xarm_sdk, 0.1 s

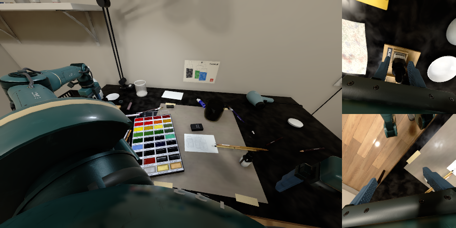R 333 -115 176, 0 0 -100, 0 100 0, 110. L 161 788 55, 0 0 -100, 79 62 0, 42. Base. Head 46 41. Camera 88 60 475, 52 54 -66, 72 -70 0
right.set_servo_cartesian([333.1, -115.3, 175.5, -180.0, 0.0, 180.0])
right.set_gripper_position(850)
left.set_servo_cartesian([160.8, 788.3, 55.3, 179.9, 0.1, 128.2])
left.set_gripper_position(323)
base.move(0.0, 0.0, 0.0)
head.move(45.8, 41.4)

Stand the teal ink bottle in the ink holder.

right.set_servo_cartesian([333.3, -115.6, 175.4, -180.0, 0.0, 180.0])
left.set_servo_cartesian([160.8, 788.4, 95.3, 180.0, 0.1, 128.3])
